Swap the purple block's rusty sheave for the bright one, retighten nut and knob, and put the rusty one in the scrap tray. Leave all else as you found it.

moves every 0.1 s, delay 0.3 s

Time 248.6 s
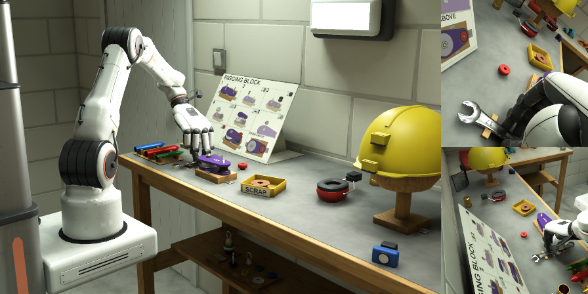C515 R481627684500600500563500422012t521547677i534580678m509580678r486557588l470556579e432525613

R500489498i498486495r499501497l500501497
R500477498
R500462497r499502498l500501498
R501455493500498500500
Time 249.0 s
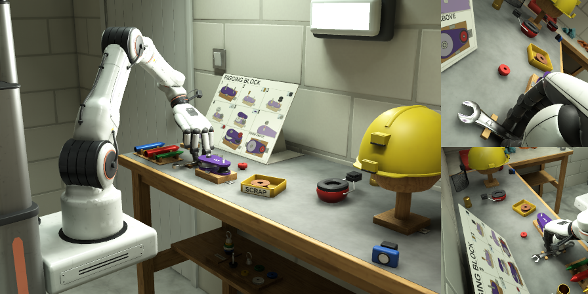C515 R481627684500600500563500422012t521547677i533580678m509580678r486558583l470557575e432525613

R502465477500492500500r500502498l500501499
R504481459500486500500
R505492448500483500500
R506496446500482500500
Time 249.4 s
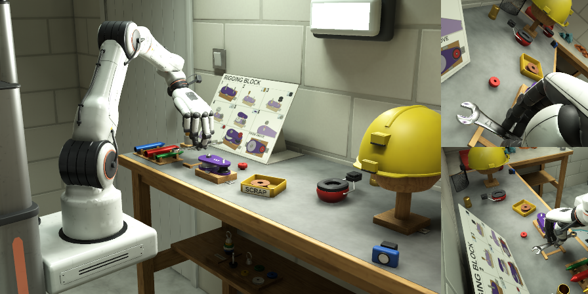C515 R482611682500600500565500424012t521547677i535580678m509580678r486559581l469559573e431521608

R505498447499482500500
R505499447499482499500
R505499446499482499500
R505498447499483499500
